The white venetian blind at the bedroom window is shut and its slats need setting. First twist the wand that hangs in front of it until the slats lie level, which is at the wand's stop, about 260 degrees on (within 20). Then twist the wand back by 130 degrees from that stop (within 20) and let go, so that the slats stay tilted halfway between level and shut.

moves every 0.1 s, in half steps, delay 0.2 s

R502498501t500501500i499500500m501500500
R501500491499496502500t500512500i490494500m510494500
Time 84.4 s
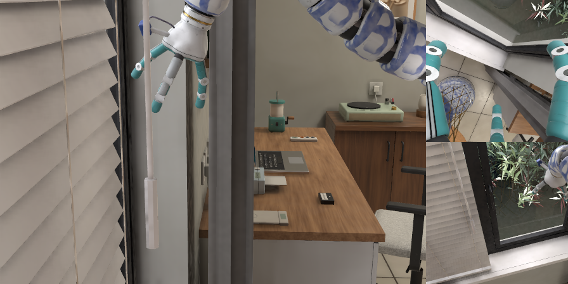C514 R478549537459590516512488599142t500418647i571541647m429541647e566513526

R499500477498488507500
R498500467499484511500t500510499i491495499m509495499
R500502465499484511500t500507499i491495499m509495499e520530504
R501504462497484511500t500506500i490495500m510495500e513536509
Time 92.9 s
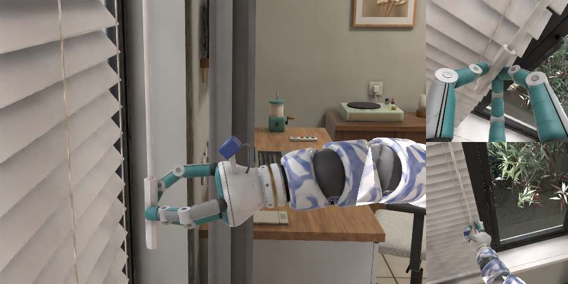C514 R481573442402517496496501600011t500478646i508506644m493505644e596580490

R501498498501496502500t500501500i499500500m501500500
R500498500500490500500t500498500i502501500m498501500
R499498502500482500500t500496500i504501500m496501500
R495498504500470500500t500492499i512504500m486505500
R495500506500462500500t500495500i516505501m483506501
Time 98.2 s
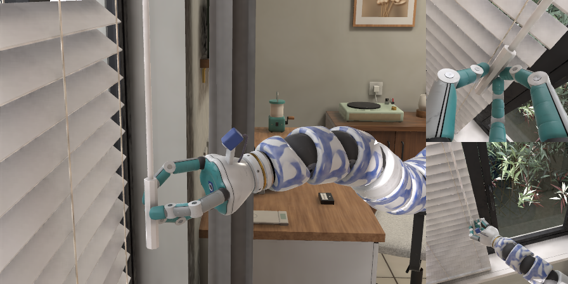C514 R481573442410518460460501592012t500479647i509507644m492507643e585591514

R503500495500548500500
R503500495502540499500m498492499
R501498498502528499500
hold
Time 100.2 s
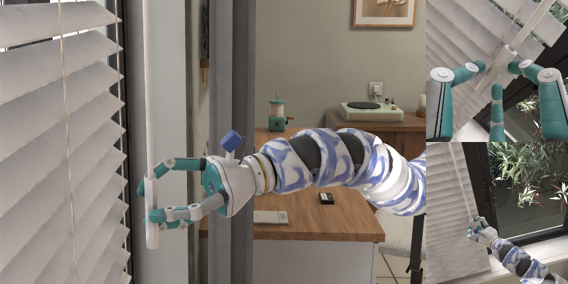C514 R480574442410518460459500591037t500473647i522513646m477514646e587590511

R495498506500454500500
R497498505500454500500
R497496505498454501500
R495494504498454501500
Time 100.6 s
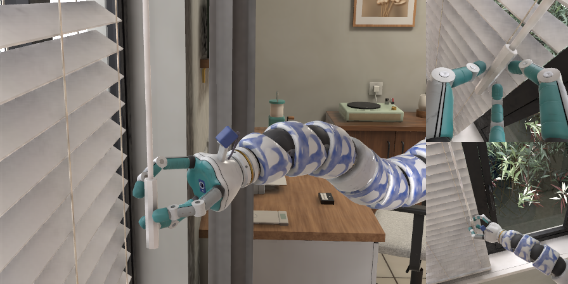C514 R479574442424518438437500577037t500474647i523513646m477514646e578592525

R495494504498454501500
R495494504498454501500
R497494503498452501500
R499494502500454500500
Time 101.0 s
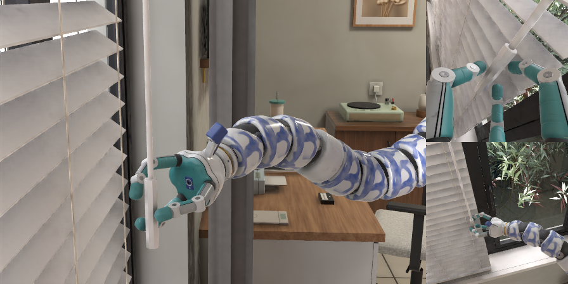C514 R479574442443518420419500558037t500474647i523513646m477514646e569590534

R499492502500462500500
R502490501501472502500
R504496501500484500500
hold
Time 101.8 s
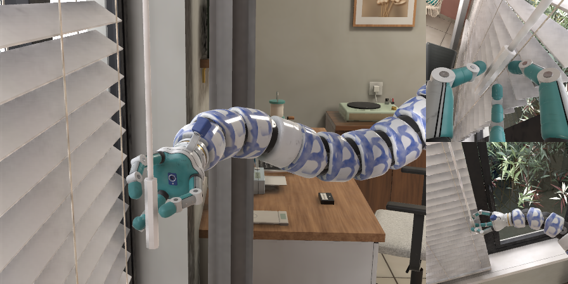C514 R479573442469517407405500532037t500474647i523513646m477514646e555583541

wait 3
Rt500505500i496498500m503498500
hold
Rt500505500i496498500m503498500
Rt500500499i496498500m503498500
Rt500500499i496498500m503498500
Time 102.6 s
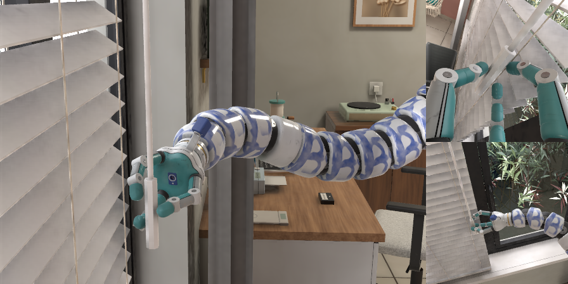C514 R479573442469517407405500532030t500477647i520512646m479512646e555583541

Ri496498500m503498500
Rt500499500i496497500m504498500
Ri496497500m504498500
Ri496497500m504498500
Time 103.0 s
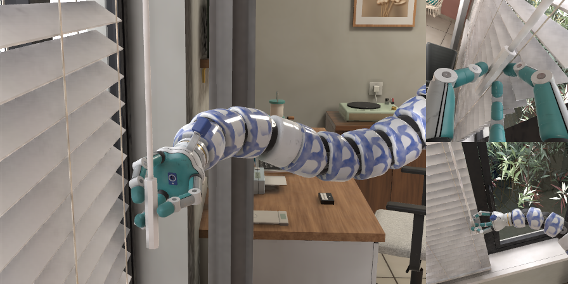C514 R479573442469517407405500532025t500477646i516509646m483510646e555583541

Ri501500500m504498500
Rm504497500
Rm504497500
Rt500502499i495497498m503498498
Rt500507498i489493495m508495495
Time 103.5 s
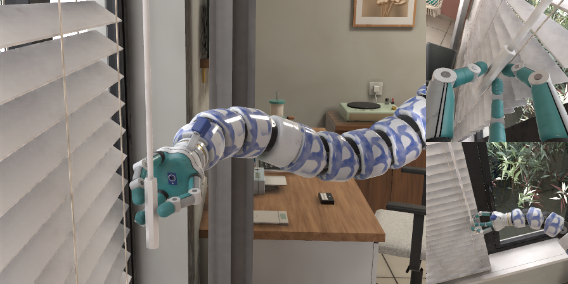C514 R478573442469517407405500532021t500476646i515509647m488508647e555583541

Rt500512495i484490491m514491491
Rt500513495m513491492
R506498498500504500500t500513494m510491493
R508500500500512500500i492491495m508491494
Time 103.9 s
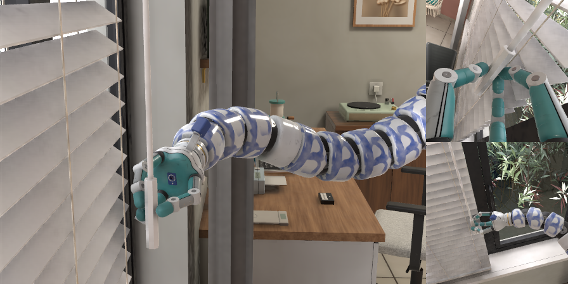C514 R478573442469517407405500532012t500478646i507507644m493506644e555582541

R508500500500524500500
R508500500500534500500i492490494m507490494
R510502499500540500500
R512502498501544502500
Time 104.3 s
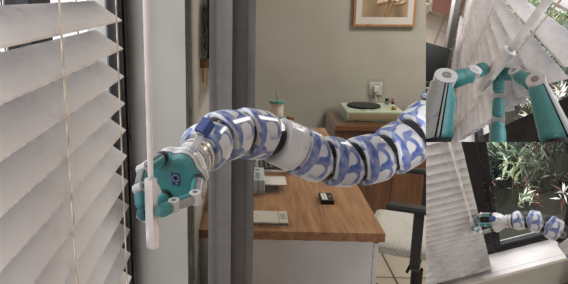C514 R479573442460518410408501540011t500478646i507507645m494507644e558585539

R511502496499544502500t500513495i493489494m506489494e561524469
R511500496499544502500
R511500496499546502500
R511500495501546502500t500514494m505489495
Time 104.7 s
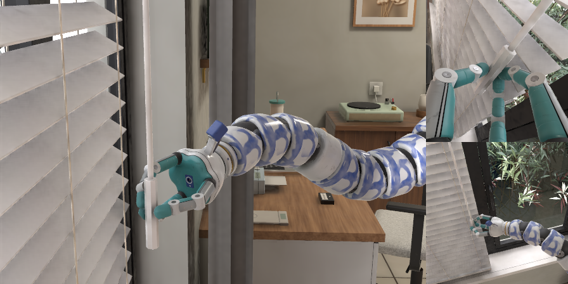C514 R479573442439518423421500562011t500478646i507506645m494506644e568590534

R511500495500546500500
R510500493500546500500
R508500493498546501500
R508500493501546502500
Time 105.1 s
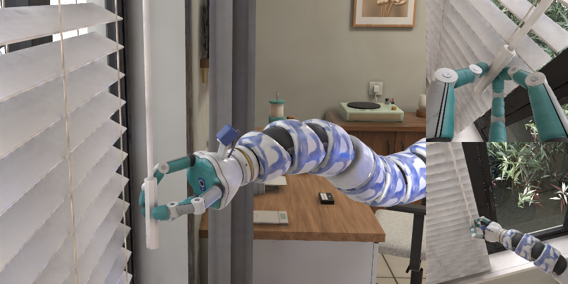C514 R480573443421518442441500581011t500478646i507506645m494506644e577591526

R508500493501546502500i494489495m504488495
R508500491500546500500
R508498491500546500500
R508500491500546500500
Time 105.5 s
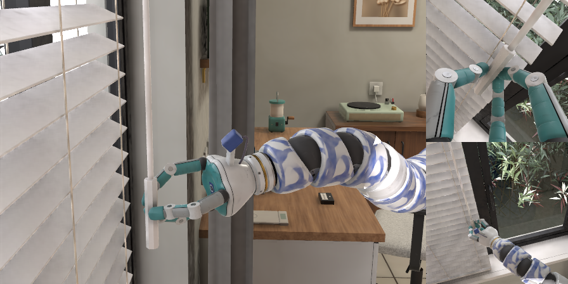C514 R480573442408517465465500593011t500478646i507506645m494506644e586590513

R506500492500542500500i496489495m503488495
R506498492500532500500
R505498494500520500500
Rt500515493i496488495
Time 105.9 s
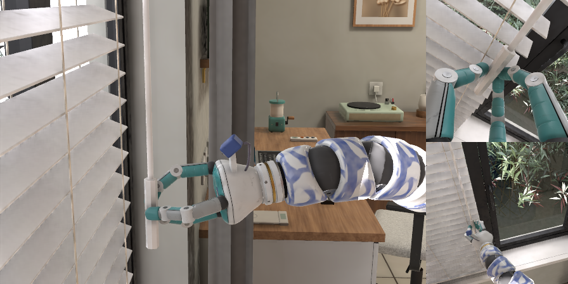C514 R481573442402517490490501599011t500478646i507506645m493506645e594583496

R503498497500504500500t500514494
hold
hold
Ri497488495
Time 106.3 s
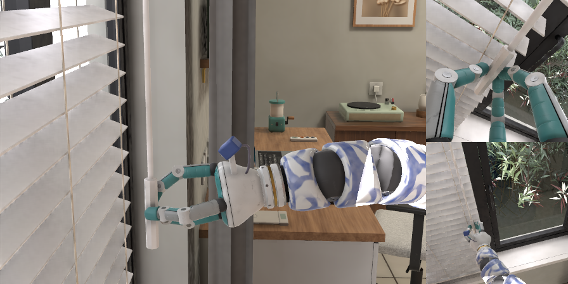C514 R481573442402517496496500600011t500478646i507506645m493506644e596580490

R501498502
hold
hold
R502498499
R501498502
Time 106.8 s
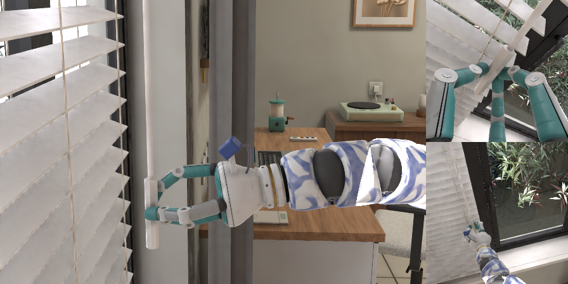C514 R481573442402517496496500600011t500478646i507506645m493505644e596580490

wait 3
R502498499500498500500t500511495i498492497m503494497
R503500497500496500500t500503499i500498499m501498499
R501500498500490500500t500499500i501501500m499501500
R500500500500482500500t500496500i503501500m497501500
R499500502500470500500t500494500i506502500m493502500
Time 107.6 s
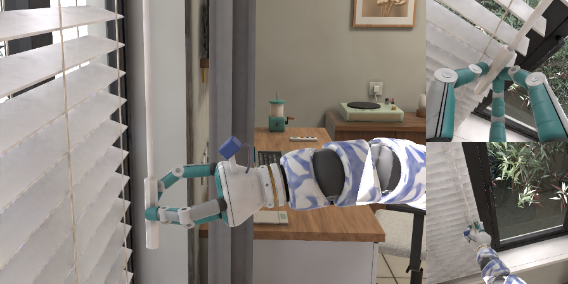C514 R481573442402517495495500600013t500477646i508507645m493507645e596580491

R497502505500460500500t500494500i516505501m485505501
R496502507500454500500t500499501i518505502m482505502
R494500508501452502500t500502500i517505501m487504501
R494500508499452502500i505501501m496502501
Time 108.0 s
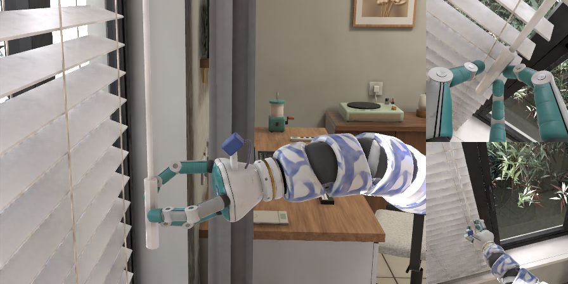C514 R481573442404518477477500597030t500471646i517511645m483511645e592586500

R495502510499452502500t500501500i499500501m501500501
R496500507498452501500i496499500
R495500506500450500500i497499500
R494500506500450500500
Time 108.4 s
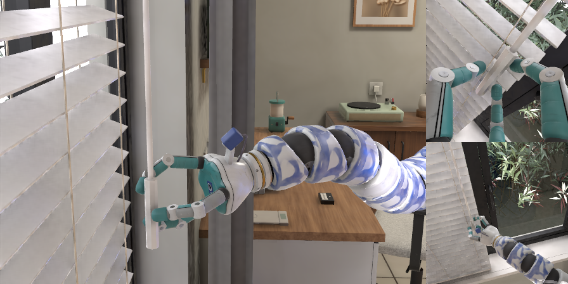C514 R480573442414518451451500587039t500473647i525514647m476514647e584591516

R494498506498452501500
R495496506498462501500
R499496504498472501500
hold
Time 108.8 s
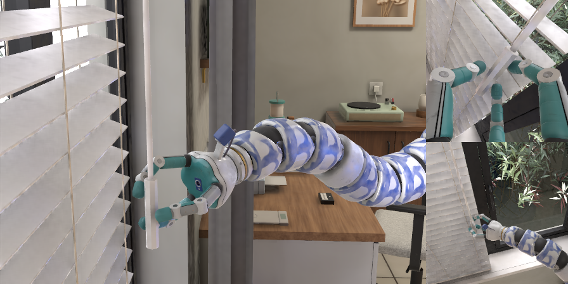C514 R480574442431518430429500570037t500473647i523513647m477513647e575591528

R501500502500492500500
hold
hold
hold
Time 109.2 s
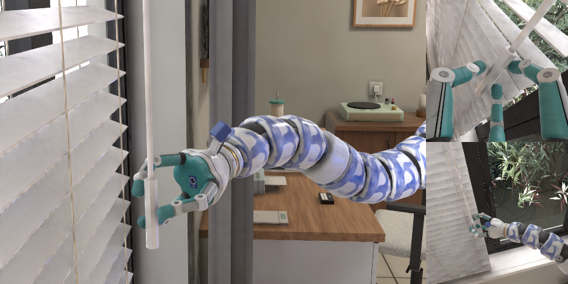C514 R480573442438517424422500563037t500473647i523513647m477513647e570591533

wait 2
Rt500505500i496498500m505497500
hold
R502498501t500505500i496498500m505497500
Rt500505500i496497500m506497500
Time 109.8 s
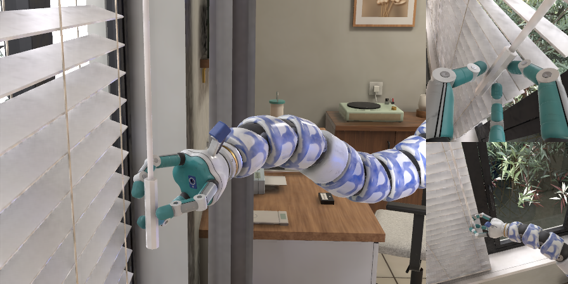C514 R479573442438517423422500563033t500476647i521512647m479512647e570591533

Rt500503500i496497500
Rt500500499i496497500m501499499
Rt500503499i499499499m503498498
Rt500508497i494496497m509494496
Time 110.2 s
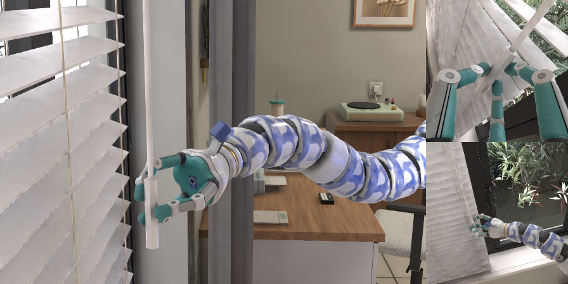C514 R480573442438517423422500563024t500479647i517510647m484510648e570591533

Rt500514495i488493493m514491493
Rt500516493i485491491m516489491
R502500501500504500500i488491493m511490493
R502500501500512500500i493491495m508490494e513500494
R504500501501524502500i495491496m506490495
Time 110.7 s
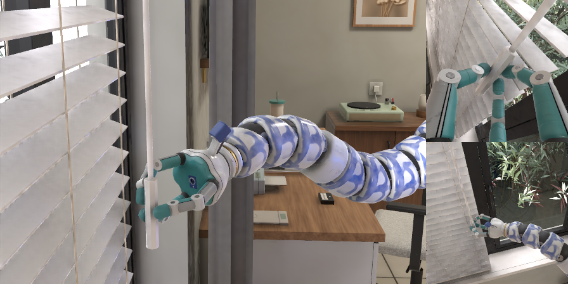C514 R480573442438518423422500563015t500480647i511509644m491509645e570591533

R506500498501536502500i496490496m505489495
R508500498501544502500
R508500498500548500500
R507498496500548500500i496490496m504489496
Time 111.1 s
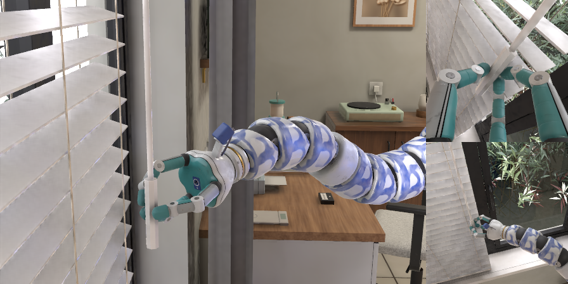C514 R480573442430518431430500572014t500480647i510508644m492508644e574591530

R507498496501548502500
R507498496501550502500i497489496m503488496
R507500496501550502500
R506498494500550500500
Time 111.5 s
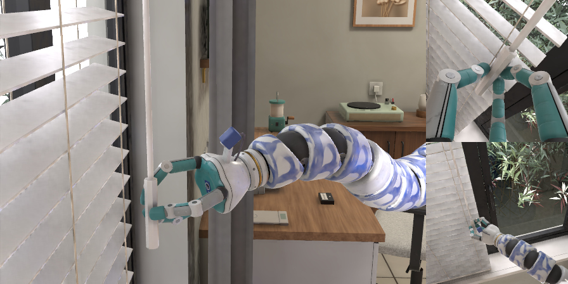C514 R480573442413518453453500588014t500480647i510508644m491508644e583591517

R506498494500550500500t500516492i498489496m502488496
R507500496500544500500
R505498496501534502500t500517492i499490497m501488497
R505498496501522502500
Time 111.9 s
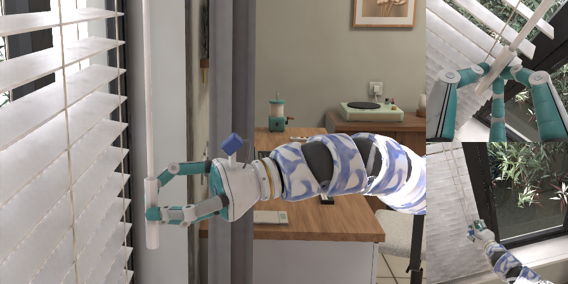C514 R481573442404518480480501598013t500479647i510507644m491507644e592586500

hold
hold
hold
hold
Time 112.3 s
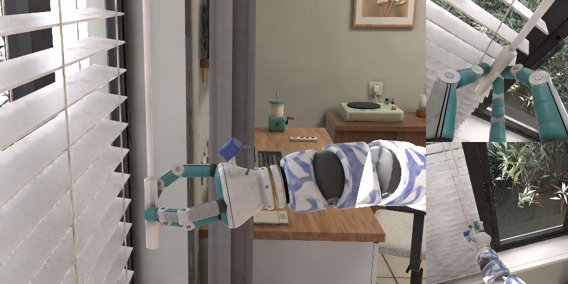C514 R481573442401516496496500600014t500480647i511508644m491507645e596581490

R501498502500492500500
R499498504500482500500
R497498505500470500500
R498500507500464500500
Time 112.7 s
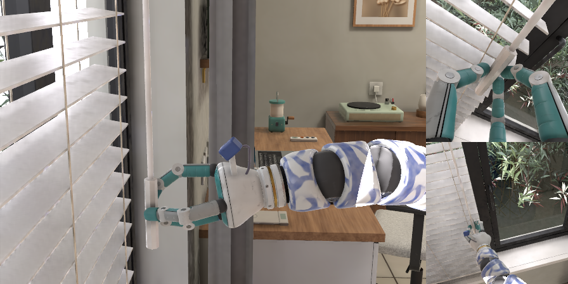C514 R481573442402517493493500600014t500480647i511508644m491508645e596581491

R498500507500458500500
R497500505500456500500
R497500505501456502500
R497500505501456502500
